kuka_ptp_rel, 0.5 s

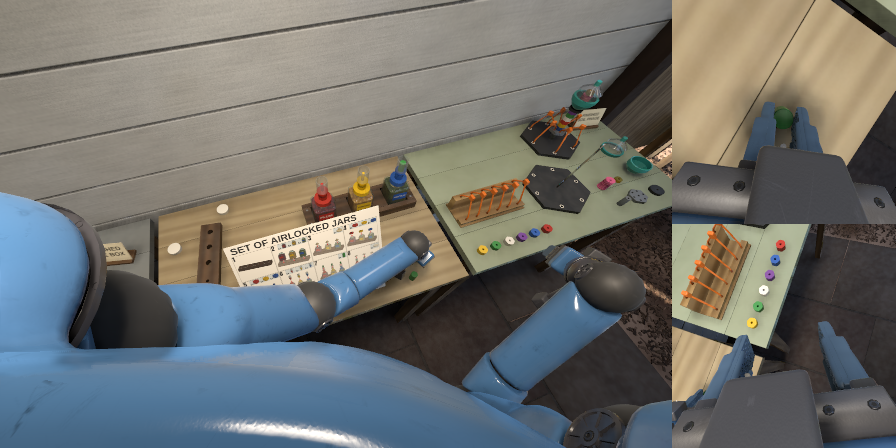R joints 30 -1 138 0 -94 1, 447 -428 316, 58 -34 -74, -52 -86 -1, 68. L joints -41 24 58 -2 -56 6, 528 -165 43, 35 -26 -90, -59 -81 0, 20. Torso joints 828. Base. Camera 96 16 887, 49 12 -86, 24 -97 0

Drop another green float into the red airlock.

R: PTP_REL {A1 -0.02, A2 -0.03, A3 0.06, A4 -0.02, A5 -0.01, A6 0.01}
R: GRIP(68.3)
L: PTP_REL {A1 0.25, A2 -1.21, A3 6.54, A4 0.26, A5 -5.31, A6 -0.53}
L: GRIP(15.1)
